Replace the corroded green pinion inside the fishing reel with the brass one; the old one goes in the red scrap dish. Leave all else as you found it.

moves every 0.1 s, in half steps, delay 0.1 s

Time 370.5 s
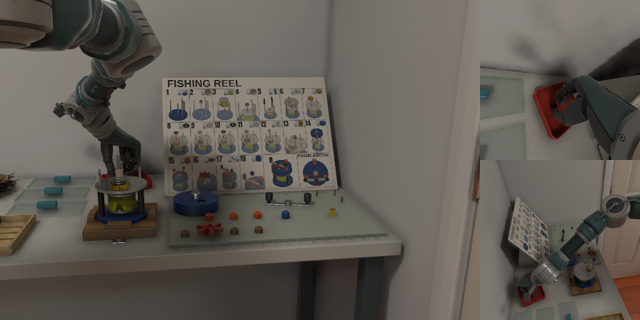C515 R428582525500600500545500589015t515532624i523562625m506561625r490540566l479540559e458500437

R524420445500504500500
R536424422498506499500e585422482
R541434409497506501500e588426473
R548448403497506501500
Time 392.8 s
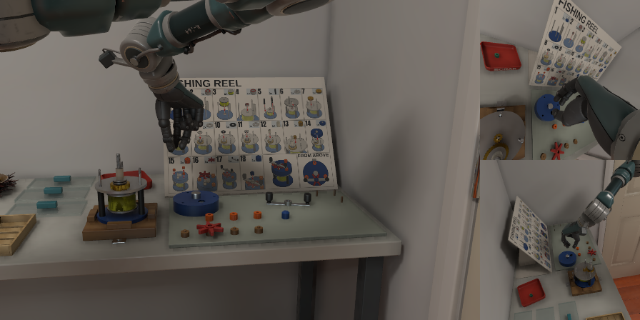C515 R474556480500600500540500592013t515533624i524561625m506561625r490540566l479539559e520481401

R531578515
R515558506
R504528501
hold
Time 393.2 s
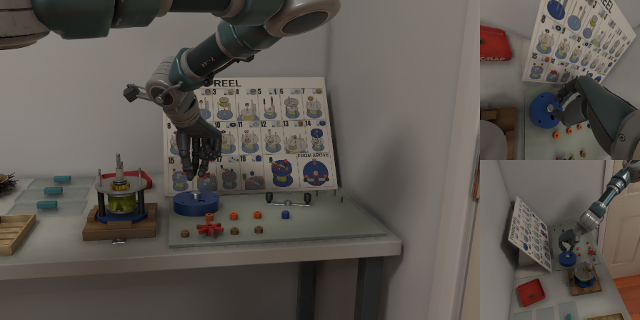C515 R480570483500600500540500592013t515533624i524561625m506561625r490540566l479539559e519485403

hold
hold
R499498497
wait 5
R499516497500496500500t500495500i500505500m500505500
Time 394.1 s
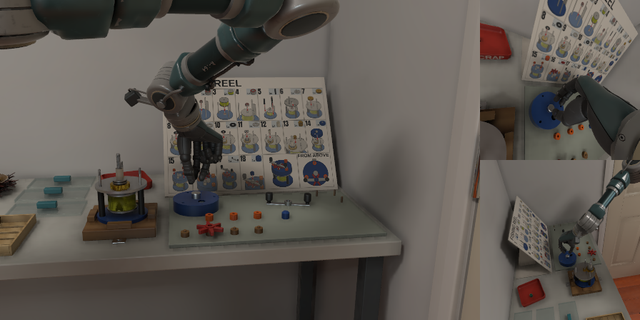C515 R480570483500600500540500591013t515533624i524561625m506561625r490540566l479539559e519485403

R499530497500494500500
R499536497
R499528497
R497520497
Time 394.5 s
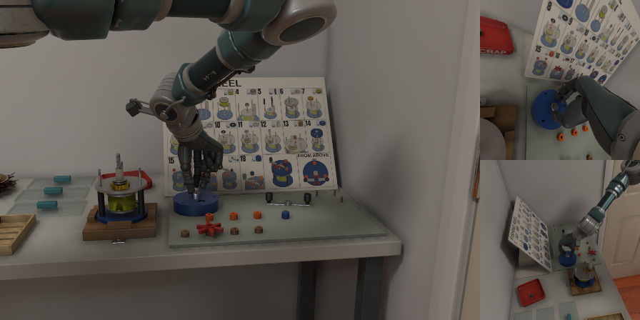C515 R480576484500600500538500593023t515528624i524566625m506566625r490540566l479539559e518488404

R499516497
R499508497
hold
hold
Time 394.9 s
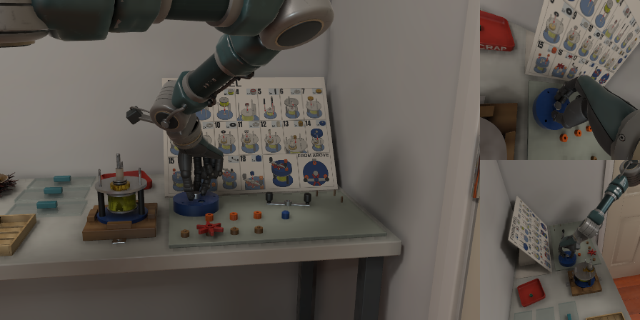C515 R480579483500600500538500593023t515528624i524566625m506566625r490540566l479539559e518488405

hold
Rt500505500i500495500m500495500
hold
Ri500495500m500495500
Rt500504500i500495500m500499500
Rt501501499i500499499m500498499
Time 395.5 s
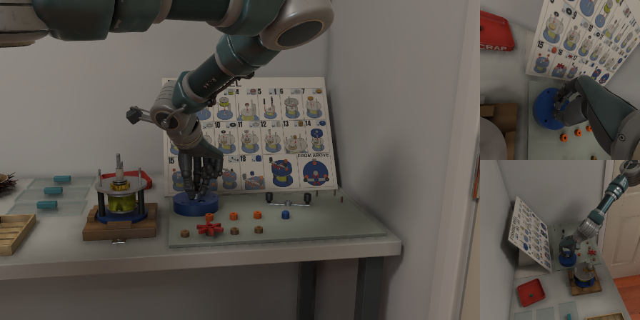C515 R480579483500600500538500593014t515532624i524561625m506561626r490540566l479539559e518488405

Rt501507498i499497499m500495498r500500499l500500499
Rt501510497i499495498m500494497r500500497l500500497
Rl501500497
Rt501510497r500500497
Rr500500497l501501498
Rl500500498
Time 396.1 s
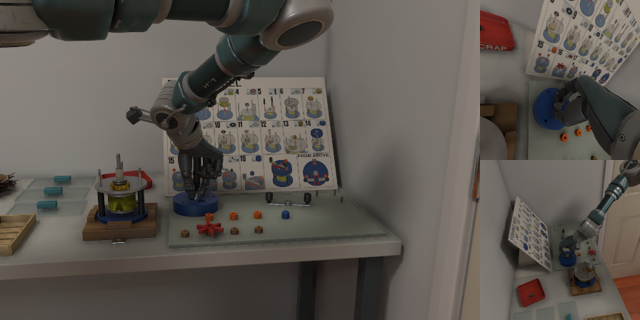C515 R480579483500600500538500593012t515533624i524560625m507561625r491540561l479540555e518488405

Rr500500497l500500498
Rl500500498
Rr500501497l500501498
hold
R498492499
R499482497r499501498l500501499
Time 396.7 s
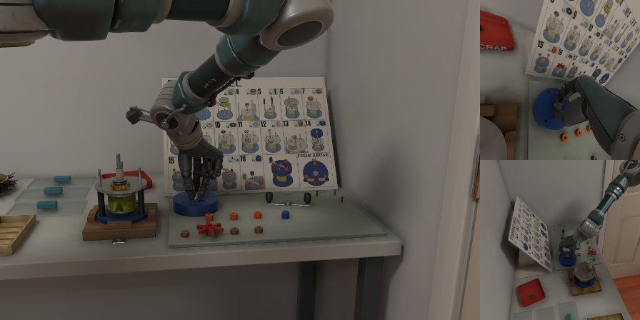C515 R480579483500600500538500593012t515533624i524560625m507561625r491541558l479540552e518488405

R497466497
R496450494
R489434489500504500500t501510497i499495498r500502499l500501499
R480420481500510500500t501512496i499494498m499494498
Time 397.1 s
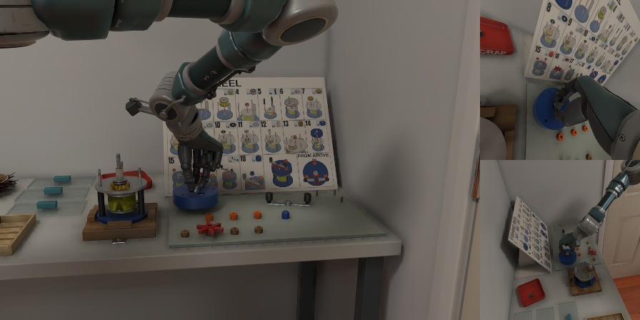C515 R480571483500600500538500592012t515533624i524560625m507561625r490542556l478541551e520486402

R470412468500520500500t501514496i499493498m499493498
R461410458501530498500
R454414453499536497500m500492497e488466513
R452416453498538499500
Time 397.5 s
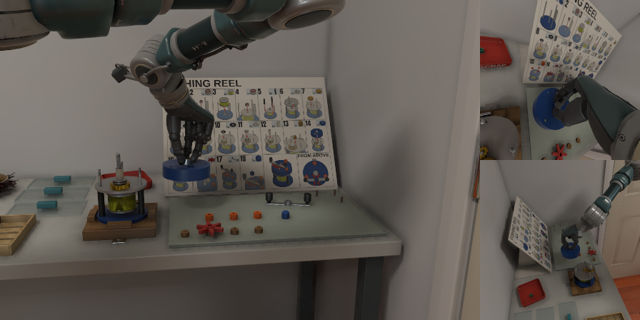C515 R474554477500600501552499585011t515534624i524559625m506561626r490543556l478542551e520481402

R456424454498534499500
R463438459500526500500
R473460470500518500500
hold
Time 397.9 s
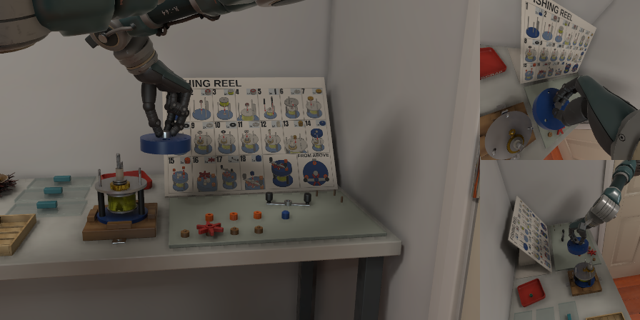C515 R466540468500600501569500572011t515534624i524559625m506561626r490543556l478542551e516476405

R495494496
hold
hold
hold
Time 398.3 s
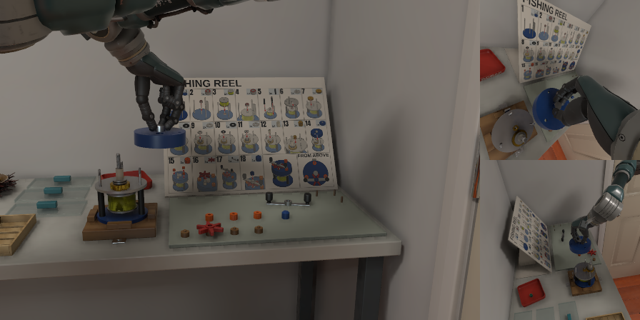C515 R465539468500600500571500571011t515534624i524559625m506561626r490543556l478542551e516475405

hold
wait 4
R475500492500498500500
R451500487
R427500483500494500500
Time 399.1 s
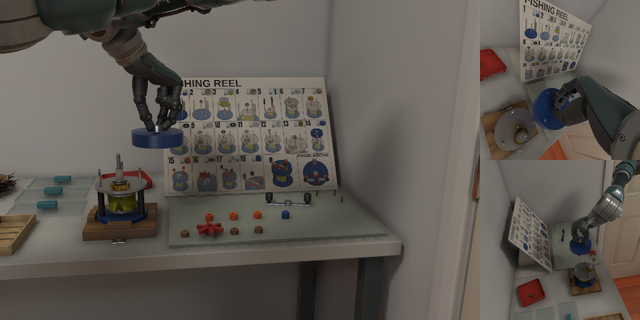C515 R461539467500600500570500571011t515534624i524559625m506561626r490543556l478542551e513475408

R419500482500494500500
R429510482500494500500
R448520485
R473528491e479506520
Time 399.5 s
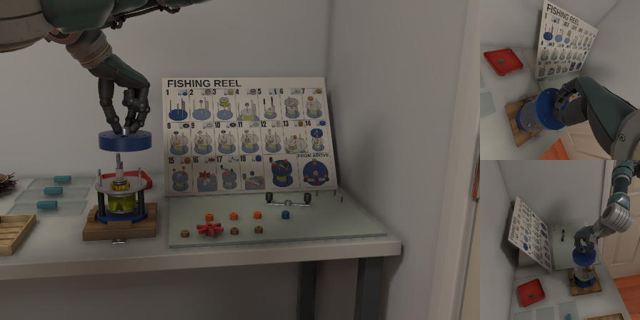C515 R447542464500600500567500574011t515534624i524559625m506561626r490543556l478542551e505474416

R491532496e489506511
R499534497
R499534497
R499534497
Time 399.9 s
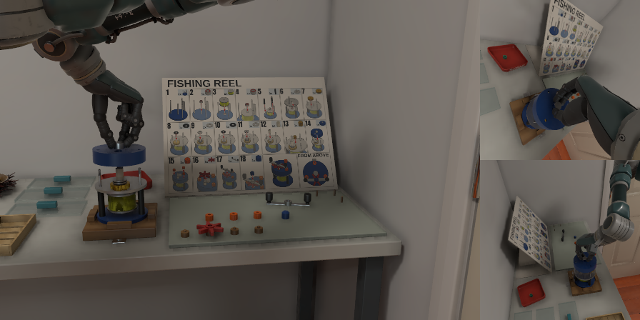C515 R446549464500600500567500574011t515534624i524559625m506561626r490543556l478542551e503476418

R499534497
R499520497
hold
hold
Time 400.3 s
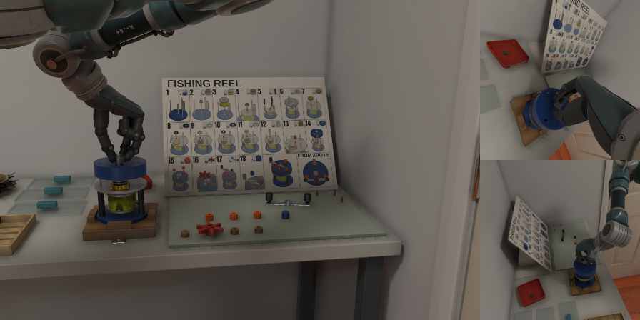C515 R446554464500600500567500574011t515534624i524559625m506561626r490543556l478542551e503478419

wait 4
R496498499
R496500499
R496502499501498498500
R497504497
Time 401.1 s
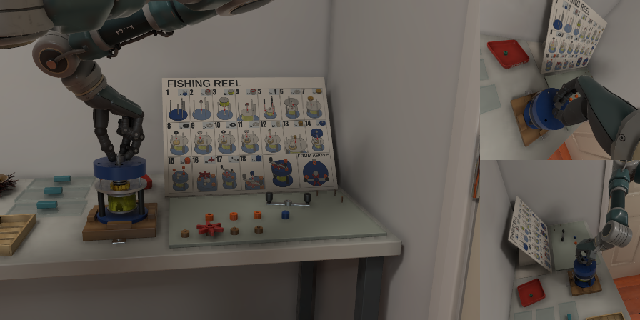C515 R446554464500600500567500574011t515534624i524559625m506561626r490543556l478542551e502478419

R497504497
R498502495500502500500
R499502497500504500500
R499502497500504500500
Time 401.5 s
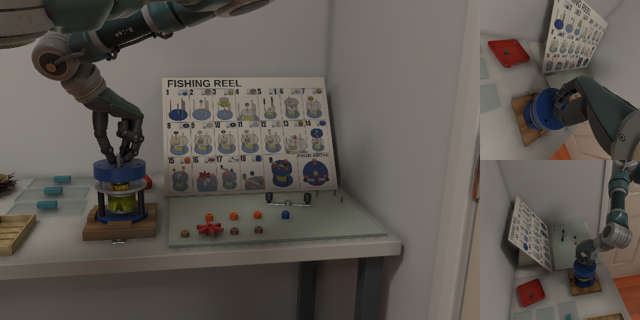C515 R445555464500600500567500574011t515534624i524559625m506561626r490543556l478542551e502479420

R501502498
R499502497500498500500
R499502497500496500500
R498504499500496500500
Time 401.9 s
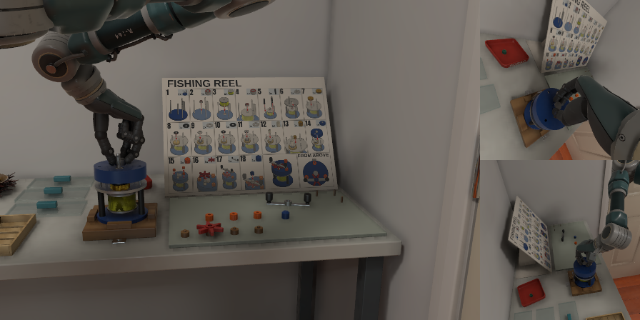C515 R446555464500600500568500574011t515534624i524559625m506560626r490543556l478542551e502479420

R498504499
R497502497
R497502497500502500500
R497502497
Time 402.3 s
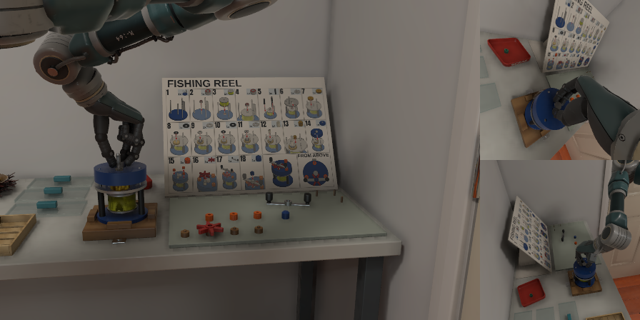C515 R445556464500600500567500574011t515534624i524559625m506560626r490543556l478542551e502480420

hold
R499498497
R499498497
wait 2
R499504497
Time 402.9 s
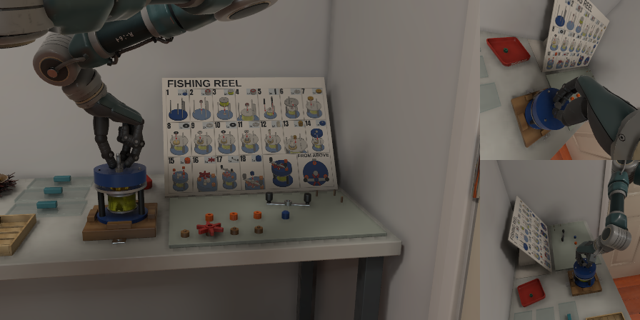C515 R446557464500600500567500574011t515534624i524559625m506560626r490543556l478542551e502480420

R499510497
R499512497500498500500
R498506499500496500500t500513496i498493498m500492496
R499504497500500500500
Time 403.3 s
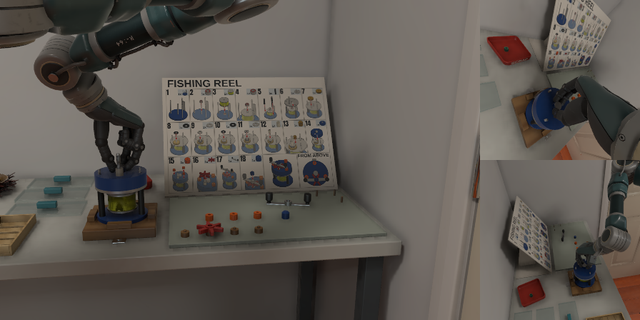C515 R446559464500600500566500575011t515533624i524559625m506560625r490543556l478542551e502481420

R497504497500506500500
R497504497
R499504497500500500500
hold
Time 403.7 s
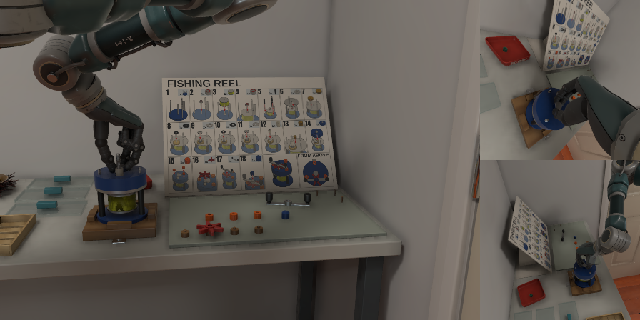C515 R445559464500600500568500573011t514533624i524559625m506560625r490543556l478542551e502481420

R499504497500498500500
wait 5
Rt500507498i499497499m500496499
Rt500501500i500499500m500499500
R500502496t500499500i500501500m500501500
Rt500499500i500502500m500502500
Rt500498500i500503500m500502500
Rt500497500i500503500m500503500
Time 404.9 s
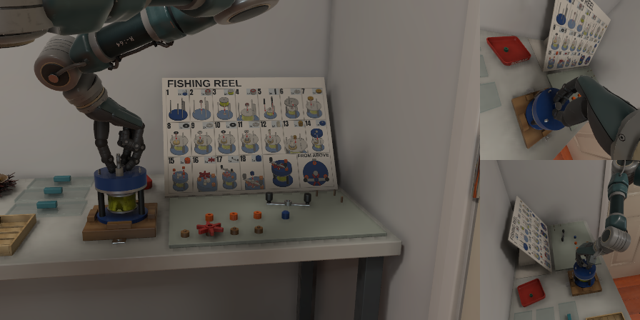C515 R446559464500600500567500574015t514531624i524561625m506562625r490543556l478542551e502481420

Rt500496500i500504500m500504500
Rt500496500
R497502497t500496500
Ri500502500
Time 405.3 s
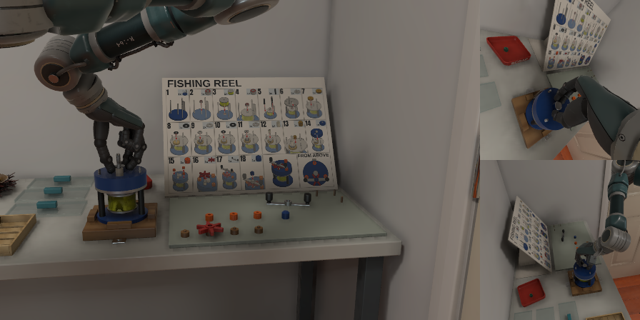C515 R446559464500600500567500574022t514528624i524564625m506566625r490543556l478542551e502481420

Rm500501500
R499500497i500501500
Ri500502500r500497510l501497509
Rt501502500i500499500m500499500
R499496497t501507499i500497500m500497499r500499506l500499505
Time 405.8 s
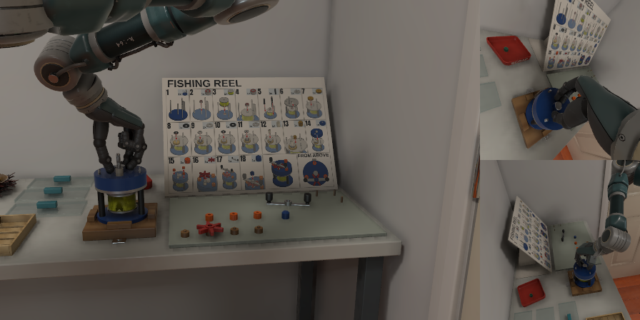C515 R446559464500600500567500574024t515527624i524566625m506566625r490540564l479539558e502481420

R499492497t501511498i499495499m500495498r500501497l500500498
R497486497t501509498i499496499m500495499r500500497l501500497
R497480497t500495502i500503501m500503502r500500502l500500502
R499482497t499492502i501504501l500500502
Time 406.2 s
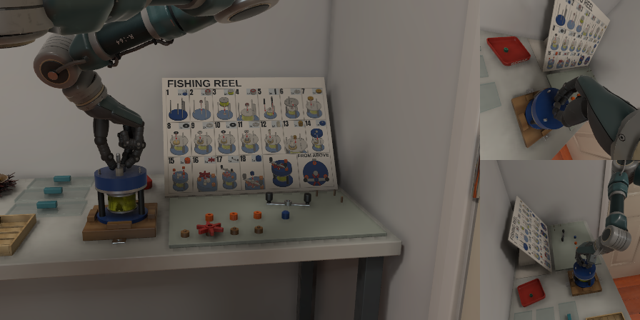C515 R445557464500600500567500574013t516534623i523562625m506562624r490541563l479539557e502480420

R498488499t499493502m500504501r500500502l500500502
Rt500498500r500500502l500500501
hold
hold
R499488497t500502500i500499500m500499500
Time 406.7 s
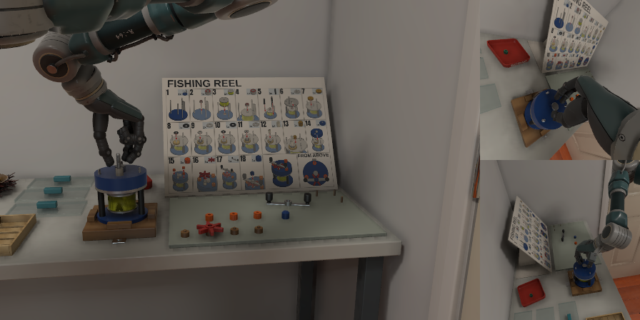C515 R445555464500600500567500574023t515528624i524566626m506566625r490541566l478539559e502479420

R499476497t501513497i499494498m500494498r500500499l501500499
R499464497t500502500i500497500m500498500r500499500l501500500
R506462496t501509498i499495499m500496499r500500499
R532468500500498500500t502520492i498489497m499490496r500500497l500500498
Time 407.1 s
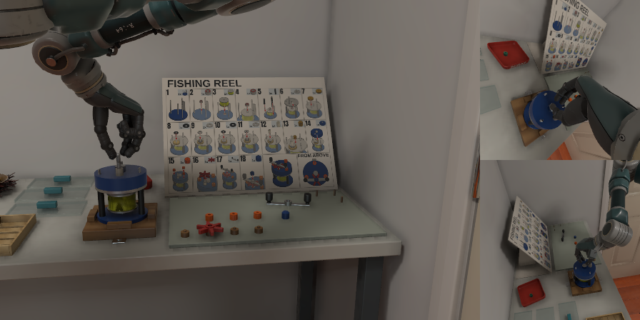C515 R446550464500600500567500574013t515534623i524562625m506563625r490540566l479539559e504477418

R561478503500494500500t500501500i500499500m500499500r499500500l500500501
R588490505500492500500t499489503i501505502m500504502r500500501l500500501
R598504503500490500500e573510421
R597524505500488500500
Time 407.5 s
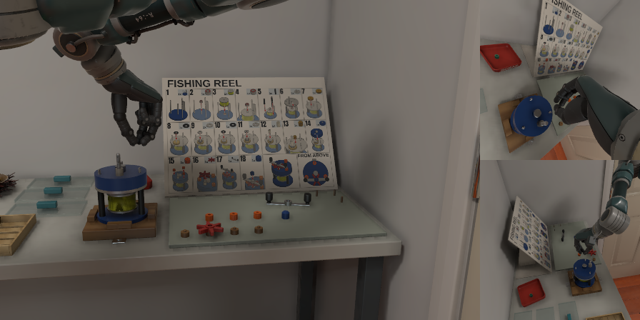C515 R460547465500600500564500577011t515535623i523561625m506561625r490540566l479539559e516478405

R588542505501488498500
R578562504501488498500
R569574504500488500500
R561582503500488500500
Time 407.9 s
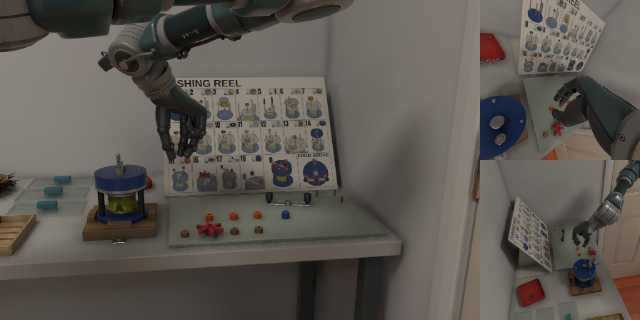C515 R477557466500600500557500582016t515531624i524563626m506562625r490540566l479539560e525484394

R553584502502490501500
R537582500
R522570498
R507542499501498498500
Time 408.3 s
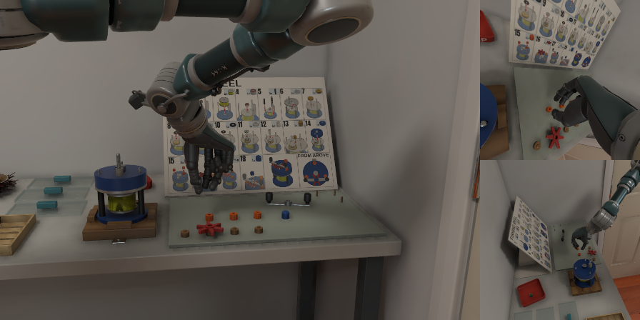C515 R487572467500600500553500585016t515531624i524563626m506562625r490540566l479539560e526488391

R501514498
hold
hold
hold
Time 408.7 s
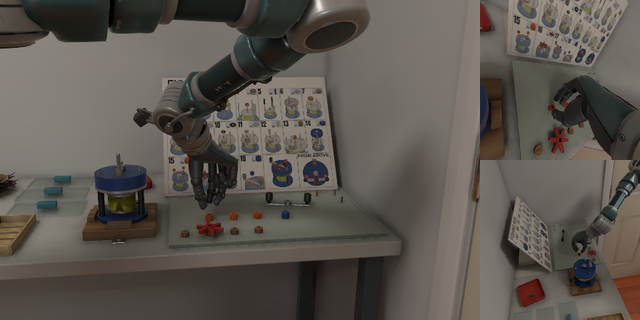C515 R488577467500600500552500586016t515531624i524563626m506562625r490540566l479539560e526489392

hold
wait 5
R498516499
R498532499
R499538497
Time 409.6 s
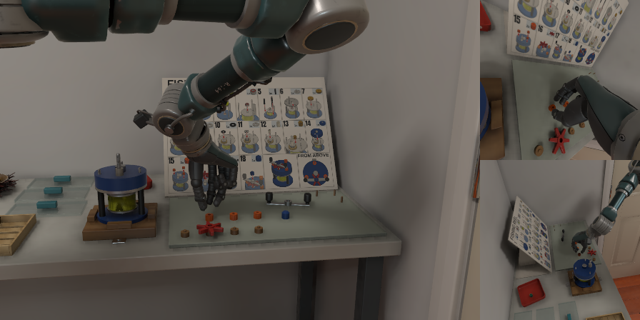C515 R488580467500600500552500586016t515531624i524563626m506562625r490540566l479539560e525490394

R500528496
hold
R499504497
hold
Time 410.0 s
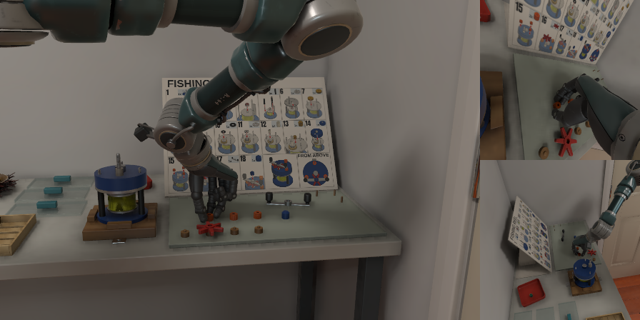C515 R488584467500600500552500585016t515531624i524563626m506562625r490540566l479539560e524491395

hold
Rt500502500i500496500m500497500
Rt500505500i500494500m500495500
Ri500494499
Rt500504500i500493499m500495500
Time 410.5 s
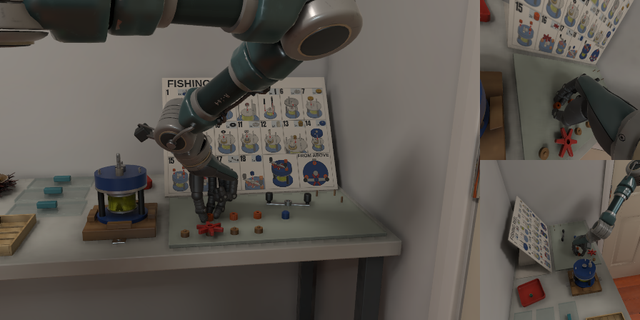C515 R488584467500600500552500585010t515534624i524558626m506559625r490540566l479539560e524491395

Rt500502499i500498499m500499499
Rt500506498i499497499m500498498r500500498l500500499
Rt501508497m500498498r500500497l500500497
Ri499497499m500497499
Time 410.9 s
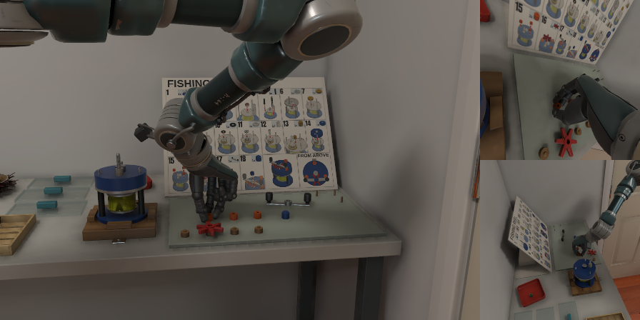C515 R488584467500600500552500585008t515534624i524557625m506558625r490540565l479539559e524491395

Ri499496499r500500497l501500497
Rt501506499r500500497
Rr500500497l501501498
Rr500500497l500500498
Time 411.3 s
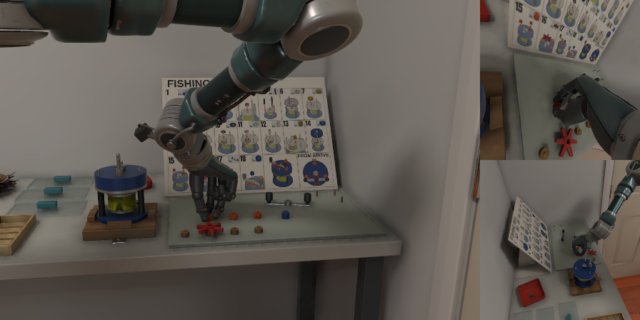C515 R488584467500600500552500585008t515535624i524557626m506558625r490540561l479539555e524491395

hold
Rr500501498l500501498
hold
R499496497
R497484497r499501499
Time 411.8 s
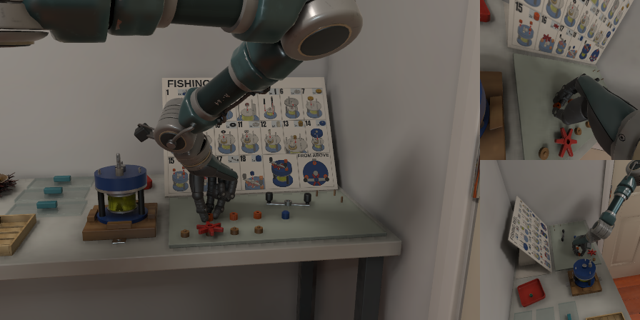C515 R488584467500600500552500585008t515535624i524557626m506558625r491541558l479541552e524491395

R494466498
R485442500500492500500
R471424501500480500500
R457410504500466500500
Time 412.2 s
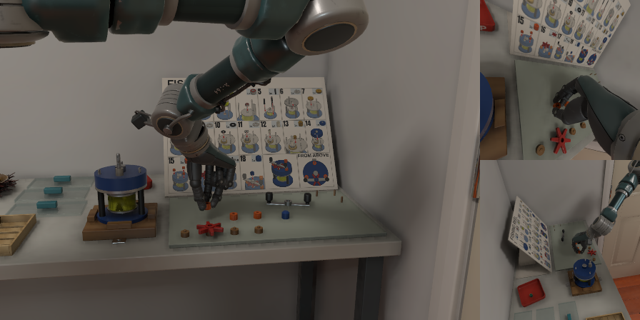C515 R486574467500600500547500588008t515535624i524557626m506558625r490542557l479541552e526489391

R446404506500454500500
R434406508500444500500
R427412509500440500500
R414426511500438500500
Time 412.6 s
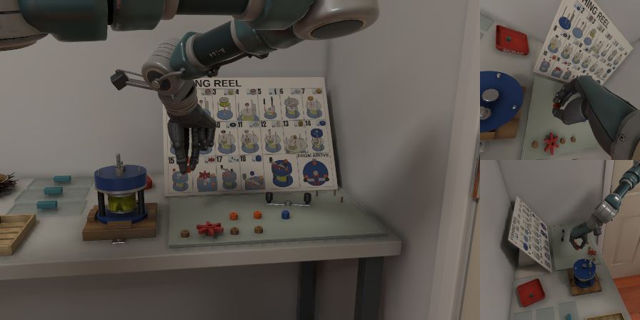C515 R474556469500600500512500599008t515535624i524557626m506558625r490542557l479541552e528485388

R402442512500438500500
R393466513500442500500e472474549
R392486512499448502500
R407510510499460502500
